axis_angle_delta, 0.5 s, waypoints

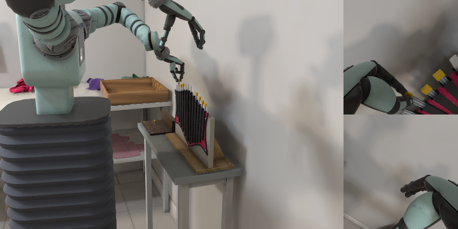R 359 -335 483, 0 0 -100, 100 0 0, 81, tips 13 -10 103, 18 89 104, 3 90 105. L 451 254 273, 10 -7 -99, -98 -20 -8, 0, tips 14 -32 104, 14 -46 105, 5 -37 54. Base. Camera 201 -1249 581, 14 95 -29, 99 -15 0

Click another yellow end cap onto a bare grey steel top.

right position: 0.0 0.0 0.0; thumb: 0.0 0.0 0.0
left position: 0.2 -0.2 -2.4; thumb: 0.1 -0.5 -0.1; index: 0.0 0.5 -0.2; middle: 0.0 0.0 0.1
base: 0.0 0.0 0.0
